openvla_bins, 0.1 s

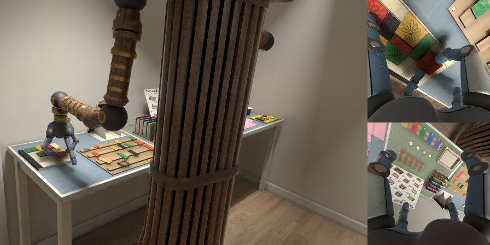R 51 -320 1811, -11 95 29, -82 8 -56, 195, tips 0 -110 179, 109 0 179, 0 109 179, -109 0 179. L -620 159 1419, -13 94 31, 66 -15 73, 44, tips 0 34 163, 141 0 162, 0 -30 163, -137 0 165. Base. Camera 1470, 11 -95 -29

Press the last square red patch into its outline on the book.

128 128 128 128 128 128 255 128 128 128 128 128 128 128 128 128 128 128 128 126 131 128 128 128 128 53 128 128 128 128 128 128 128 128 128 128 128 128 128 128 128
